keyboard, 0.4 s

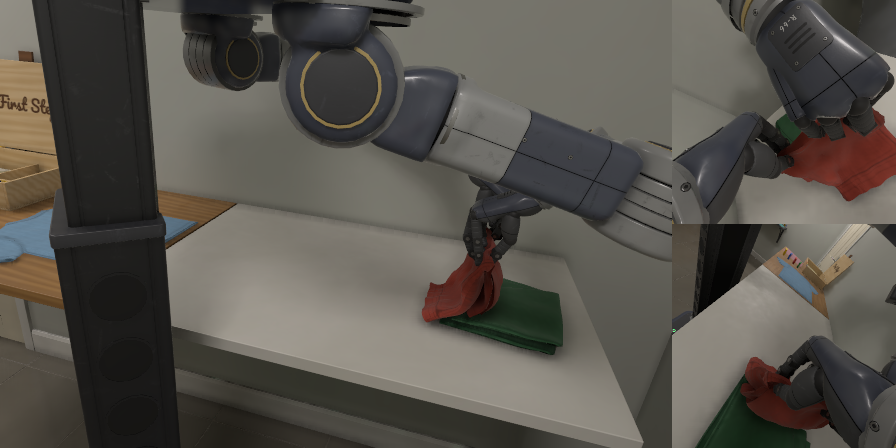R 276 330 708, -7 100 3, -92 -7 38, 2, tips 14 33 124, 21 49 125, 8 51 127, -13 45 121, -28 49 109. L 320 330 813, -7 100 3, -92 -8 38, 1, tips 15 -37 125, 21 -54 126, 4 -53 127, -13 -47 122, -28 -49 109. Base. Camera 462, 3 37 93, 100 -7 0

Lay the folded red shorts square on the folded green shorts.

R> d22 f13 s9 j1 x2 L> d22 f12 s10 j1 x1
